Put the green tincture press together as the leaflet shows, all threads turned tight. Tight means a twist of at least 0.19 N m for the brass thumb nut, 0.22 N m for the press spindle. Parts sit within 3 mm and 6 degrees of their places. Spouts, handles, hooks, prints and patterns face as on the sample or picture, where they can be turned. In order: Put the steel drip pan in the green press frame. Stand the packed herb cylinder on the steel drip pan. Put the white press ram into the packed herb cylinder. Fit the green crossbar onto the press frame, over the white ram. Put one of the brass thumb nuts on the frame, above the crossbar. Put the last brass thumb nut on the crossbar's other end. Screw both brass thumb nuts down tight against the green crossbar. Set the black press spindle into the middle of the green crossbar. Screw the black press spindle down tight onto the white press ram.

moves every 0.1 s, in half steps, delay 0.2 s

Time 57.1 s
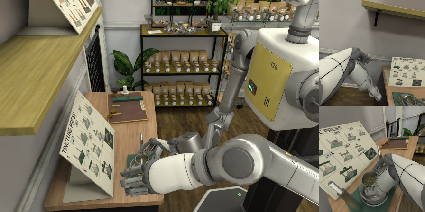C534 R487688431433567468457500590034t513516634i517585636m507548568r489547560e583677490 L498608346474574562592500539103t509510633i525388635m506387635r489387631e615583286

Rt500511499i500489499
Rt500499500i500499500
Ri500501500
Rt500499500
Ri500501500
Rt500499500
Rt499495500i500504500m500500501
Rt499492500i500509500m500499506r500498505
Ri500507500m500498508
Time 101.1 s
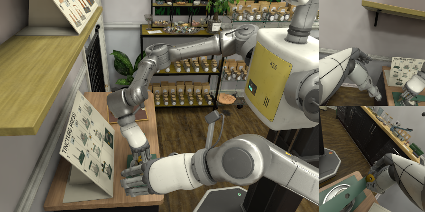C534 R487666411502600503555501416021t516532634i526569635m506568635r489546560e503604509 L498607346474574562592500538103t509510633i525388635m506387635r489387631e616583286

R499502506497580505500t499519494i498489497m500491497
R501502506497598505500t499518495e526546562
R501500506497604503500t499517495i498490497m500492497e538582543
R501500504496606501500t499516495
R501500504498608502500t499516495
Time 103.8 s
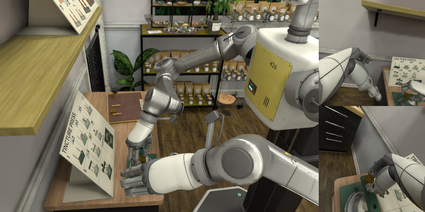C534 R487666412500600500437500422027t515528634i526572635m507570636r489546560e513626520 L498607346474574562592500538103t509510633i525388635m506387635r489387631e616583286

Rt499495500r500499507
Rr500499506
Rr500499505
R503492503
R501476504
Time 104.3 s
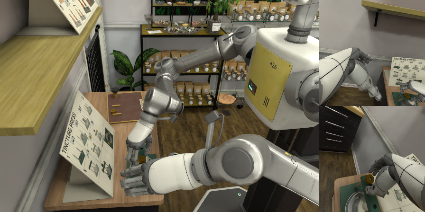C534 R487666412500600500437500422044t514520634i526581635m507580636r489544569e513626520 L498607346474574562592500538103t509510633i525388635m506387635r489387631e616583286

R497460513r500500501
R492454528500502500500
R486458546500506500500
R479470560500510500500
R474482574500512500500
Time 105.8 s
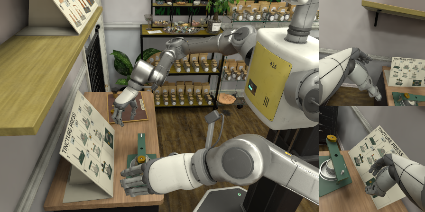C534 R466662469500600500422500437044t514520634i526581635m507580636r489544571e530612562 L498607346474574562592500538103t509510633i525388635m506387635r489387631e616583286

R465518600500512500500
R465520600500512500500
R465520600502512500500
R465522598502512502500e519480522
R467524598500510502500
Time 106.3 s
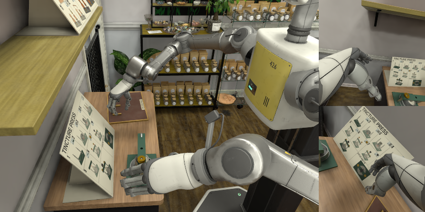C534 R456668496501600500416501446044t514520634i526581635m507580636r489544571e539607573 L498607346474574562592500538103t509510633i525388635m506387635r489387631e616583286

R467524598500510500500
R467526598500512500500
R466530596500512502500
R466532594502510502500
R470532587502508502500
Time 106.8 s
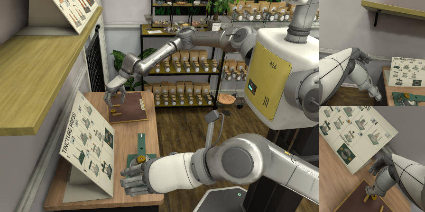C534 R446676523500600500411500455044t514520634i526581635m507580636r489544571e543604577 L498607346474574562592500539103t509510633i525388635m506387635r489387631e616583286

R475532573500508502500
R482532557500508500500
R489528535
R496522517502504502500
R499510506
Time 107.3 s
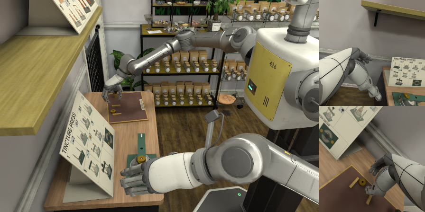C534 R439685542501600500408501461044t514520634i526581635m507580636r489544571e542606575 L498607346474574562592500539103t509510633i525388635m506387635r489387631e616583286

hold
hold
hold
hold
hold
R502498498
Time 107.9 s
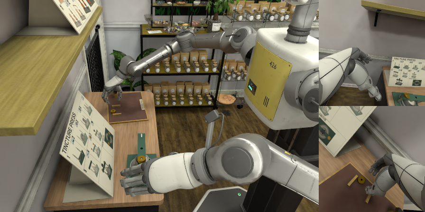C534 R438686542500600501408500462044t514520634i526581635m507580636r489544571e542607575 L498607346474574562592500538103t509510633i525388635m506387635r489387631e616583286

hold
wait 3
Lr499517501
Lr499546491
Li501500500r500567460
Lr501551443
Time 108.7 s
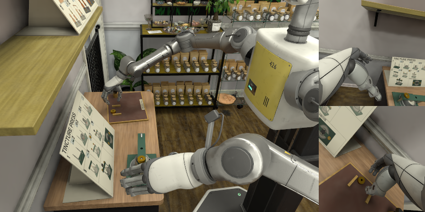C534 R438686542500600501408500462044t514520634i526581635m507580636r489544571e542607575 L498607346474574562592500538103t509510633i525388635m506387635r488406632e616583286

Lr502523451
hold
hold
Lr500500498
L502502500
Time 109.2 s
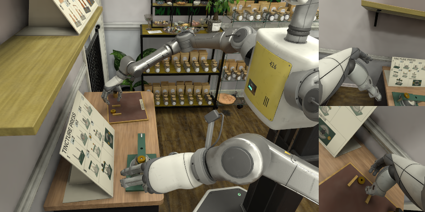C534 R438686542500600501408500462044t514520634i526581635m507580636r489544571e542607575 L498607346474574562592500539103t509510633i526388635m506387635r489457572e616583286

L498514502499498496500
L492532510500498492500
L484552520499498488500
L477568534498498484500
L473578555496498480500
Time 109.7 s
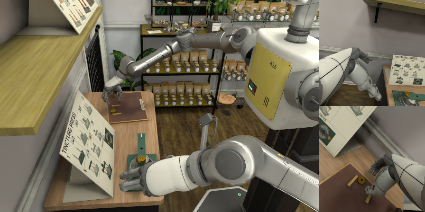C534 R438686542500600501408500462044t514520634i526581635m507580636r489544571e542607575 L496615349478576561592495540103t509510633i526388635m506387635r489457572e610589287

L471582580489502478500
L469580601483506477500
L472576621477510479500e358556561
L478562632469514482500e352534572
L488548636462516488500e349518587
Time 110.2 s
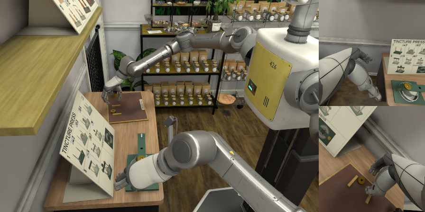C534 R438686542500600501408500462044t514520634i526581635m507580636r489544571e542607575 L488638372497585552590481538103t509510633i526388635m506387635r489457572e580609297

L496534628460516495500e361504595
L501518615459514501500e376490598
L505508595460514505500e394480594
L507500574465512508500e416476582
R503496497 L506496554471510509500e439476565
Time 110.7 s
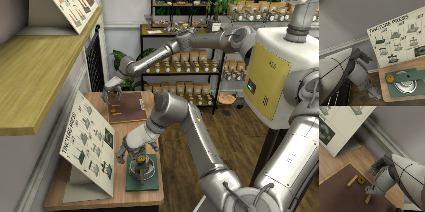C534 R438687542500600501408500462044t514520634i526581635m507580636r489544571e542607575 L487647404505599516595490531103t509510633i526388635m506387635r489457572e544608322

L506494536479506507500e459482546
L504496518491504504500e479492527
Le494498510
hold
L503498497
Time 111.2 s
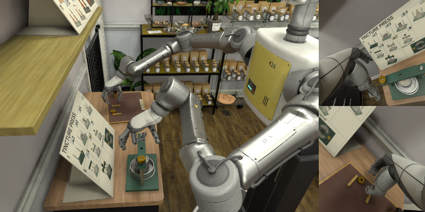C534 R438687542500600501408500462044t514520634i526581635m507580636r489544571e542607575 L487646412500600500596500527103t509510633i526388635m506387635r489457572e535605332

hold
hold
R500508492 L502516500t500497501i500501501m500501500
R499522486498500500500 L503534497t501494501i500505501m500504500
R498536482 L503552495500498500500t501491501i500508501m500508500
R498542484 L501562496t502490500i500509500m500510500
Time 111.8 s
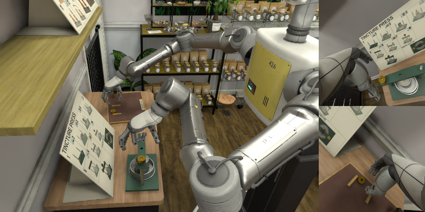C534 R438688541500600500408500462044t514520634i526581635m507580636r489544571e541609573 L487649412500600500596500526103t509509633i526388635m506388635r489457572e535607332

R502540489 L504558499t502491499m500511500e509528504
R503532495 L504546499500500502500t501491500m500511500
R503526497 L504536499t501491500i500503499m500511500
R503520497 L504526499t502490500i500507499m500511500
L502512498t502489500i500510500m500511500
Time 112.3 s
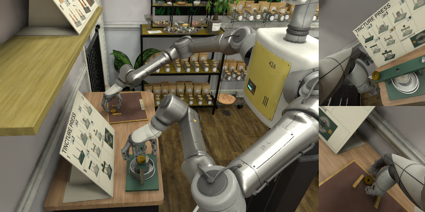C534 R437699539500600500408500462044t514520634i526581635m507580636r489544571e540616569 L487664412500600500596500527076t511494634i526399636m506403635r489457572e538615333

L502504498t502490500i500510500m500510500
R502496500 Lt500497500i500511500m500505500
Lt500498500i500510500m500504500
Lt500498500i500505500
Lt499500500i500501500m500501500
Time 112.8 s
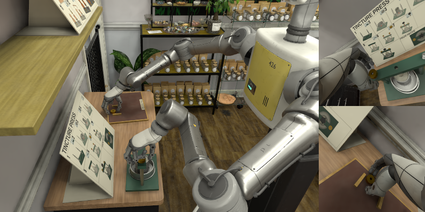C534 R438701539500600500408500462044t514520634i526581635m507580636r489544571e540617569 L487667412500600500596500527049t513482634i526414636m506417635r489457572e539616333

Rt500503500i499497500m500496500 Lt500492499i500503499m500505499r500500498
Rt501506500i499493500m500493499 Lt500499500i500503500m500503500r500499500
Rt501509500i500490500m500490499 Lt501496500i500507500m500506500
Rt502511500i500489500m500489500 Lt501496500i500508500m500507500r500500501
Rt502510500i500490500m500490500 Lt501491500i500511500m500509500
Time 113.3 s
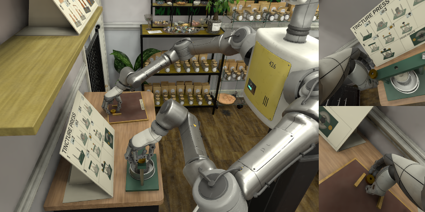C534 R438701539500600500408500462033t514526634i525575635m507574635r489544571e540617569 L487666412500600500596500527040t514478634i526421635m506423635r489456571e539616333

Rt500503500i500495500m500501500 Lt502490500i500511500m500510500
Rt500508498i499497499m499497498r500500499 Lt502490500i500504500m501504500
Rt502519494i498493497m499493496r500500497 Lt500503500i500504500m501500500
Rt502521493i498491496m499490496 Lt501492498i499504499m500505498r500500499
Rt501518495m500492497r500500497 Lt502481494i498510497m499511496r500500497
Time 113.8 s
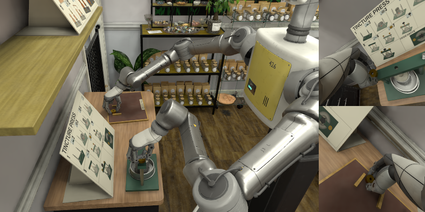C534 R438701539500600500408500462023t515530634i526570636m506569635r489544570e540617569 L487666412500600500596500527024t515471635i526432636m507430636r489457571e539616333

Rt501518495i499487497m500490497r500500497 Lt503471490i498513495m499514494
Rt501519495i498487497r500500497 Lt503472490r500500497
R503490497t501520494r500500497 Lt503472490i498513495m500514494r500500497
R503474497t501521493i498488496m500490496r500501497 Lt503472490r500500497
R505458493500494500500t502522493r500501497 Lt503472490r500500497
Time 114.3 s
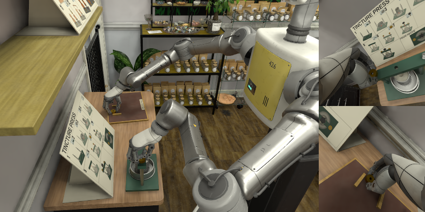C534 R438701539500600500408500462022t515531634i526569636m507568635r489544565e540616569 L487667412500600500596500527020t515470634i526434635m507432635r489457567e539616333

R509446486500482500500t502523493i498487496r500501497 Lt503472490r500499497
R514440478500470500500t502525491i498486495m499489495 Lt503472490r500499497
R516438472500460500500t502528490i497485495m499488495r500501498 Lt503472490r500499497
R519438465500452500500t502528490 Lt503472490r500499497
R520440463500448498500t502527490r499501499 Lt503472490
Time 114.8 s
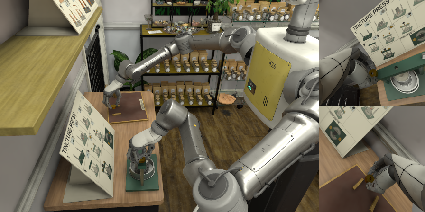C534 R439689536500600500415500447021t515531634i526569636m507567635r489545561e540609572 L487667412500600500596500528020t515470634i526434635m507432635r489456563e539616333

R522446460498448498500t502527490e479476490 Lt503472490m499514494r500499499
R523446456498450498500t502527490i498484495 Lt503472490r500498499
R527446449500448498500t502527490 Lt503472490
R532446444500448498500t502527490 Lt503472490
R535446437500448498500t502526490i497484494 Lt503472490
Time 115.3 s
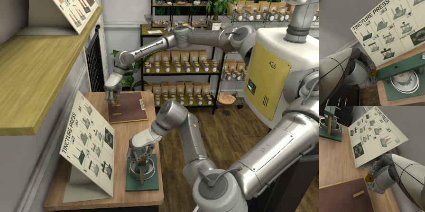C534 R446673524500600500453500412021t515532634i526569636m506567635r488546560e536600572 L487667412500600500596500527020t515470634i526434635m507432635r489453560e539616333

R536446430500450500500t501526490 Lt503472490
R537448428500450500500t501526490 Lt503472490
R538452430500448498500t501527490 Lt503472490
R536458434500448498500t501527491e461494464 Lt503472490
R536462434500450498500t501527491e461492462 Lt503472490
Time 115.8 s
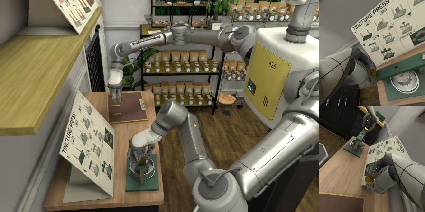C534 R455660506499600500500500400021t515532634i526569635m506567635r488546560e530597568 L487667412500600500596500527020t515470634i526434635m507432635r489453560e539616333

R536466434500450498500t501527490e460496458 Lt503472490i498513496
R533470437500448498500t501527490 Lt503472490
R531476440500448498500t501527490 Lt503472490
R530480442500448498500t501527490 Lt503472490
R531482446500450498500t501527490 Lt503472490
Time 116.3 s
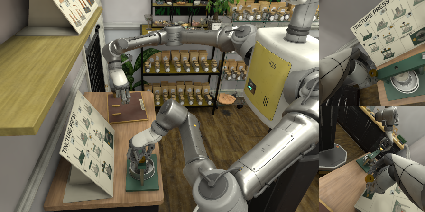C534 R464652489500600500546500411021t515531634i526569635m506567635r488546560e521596558 L487667412500600500596500527020t515470634i526434635m507432635r489453560e539616333

R531484446500450500500t501527490 Lt503472490
R532486444500450500500t501527490 Lt503472490
R533488437500450500500t501527490e464496438 Lt503472490
R536490434500450500500t501527490 Lt503472490
R535492437502450500500t501527490 Lt503472490
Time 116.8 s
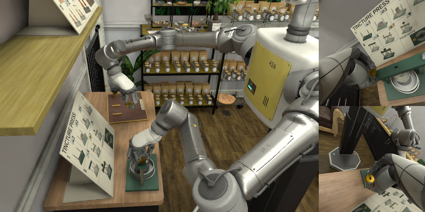C534 R472648474500600499582500443021t515531634i526569635m506567635r488546560e512596544 L487667412500600500596500528020t515470634i526434635m507432635r489453560e539616333

R532498442502450498500t501527490 Lt503472490
R531506446500450498500t501527490e472494430 Lt503472490
R527510455500454500500t501527490e474474438 Lt503472490
R521510465500456500500t501527490e477464444 Lt503472490
R518514469500458500500t501527490e479464443 Lt503472490
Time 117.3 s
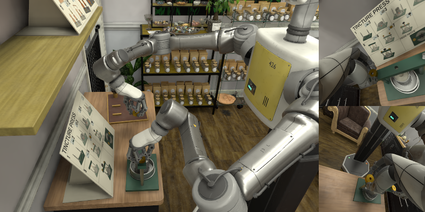C534 R480649459501600500599499487021t515531634i526569635m506567635r488546560e504594527 L487666412500600500596500527020t515470634i526434635m507432635r489453560e539616333

R516520472500460500500t501527490e484474446 Lt503472490
R518526471500464500500t501527490e489486449 Lt503472490
R517528474500466500500t501527490e491496451 Lt503472490
R514528478500472502500t500527490i497484494e495508460 Lt503472490
R510528488500484502500t500527490e499518476 Lt503472490i497513495
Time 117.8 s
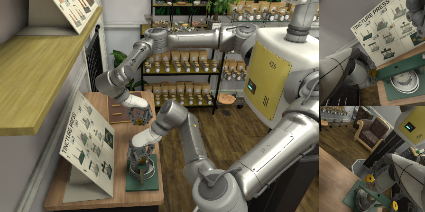C534 R484656451501600500597499524021t515531634i526569635m506567635r488546560e500587514 L487667412500600500596500527020t515470634i526434635m507432635r489453560e539616333

R507520494498494500500t500527490e499514486 L502498500t503472490
Rt500527491 Lt503472490
Rt500527491 Lt503472490
Rt500527491 Lt503472490
R502498500t500527491i497484495 Lt503472490
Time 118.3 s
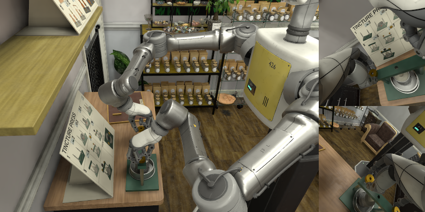C534 R485660449500600500595500532021t515531634i526569635m506567635r488546560e500590511 L487666412500600500596500527020t515470634i526434635m507432635r489453560e539616333

R502500500t500527490m500490496 Lt503472490
R502504498t500527490 Lt503472490
R503508497t500527490 Lt503472490
R503510497t500527490 Lt503472490
R504508499t500527490 Lt503472490
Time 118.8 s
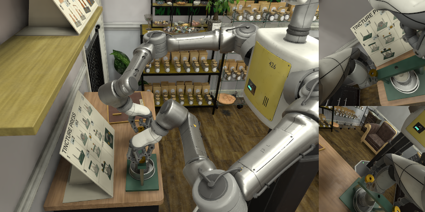C534 R485662449500600500595500532021t515531634i526569636m507567635r488546560e500591511 L487666412500600500596500527020t515470634i526434635m507432635r489453560e539616333

R504508499t500527490m500489495 Lt503472490
R502508500t500526490 Lt503472490
R502508500t500526490 Lt503472490
R502508500t500526490i497483494 Lt503472490
R502510500t499526491 Lt503472490
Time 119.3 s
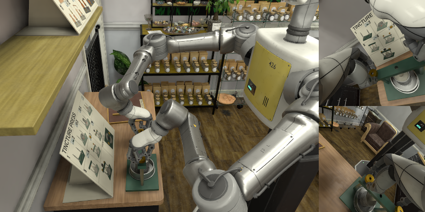C534 R485665448500600500595500532021t515531634i526569636m507567635r488546560e500592510 L487666412500600500596500527020t515470634i526434635m507432635r489453560e539616333

R502508500t499526491 Lt503472490
Rt499526491 Lt503472490
Rt499526491 Lt503472490
Rt499526491m499490496 Lt503472490
Rt499526491 Lt503472490
R500500502500520502500t499524492i498484495m499491497 L502498500500522500500t503475492i498512496m499512495
R500500500500566502500t498522493i498485495m500492497e506504538 L502498500500564500500t503477493e519460449
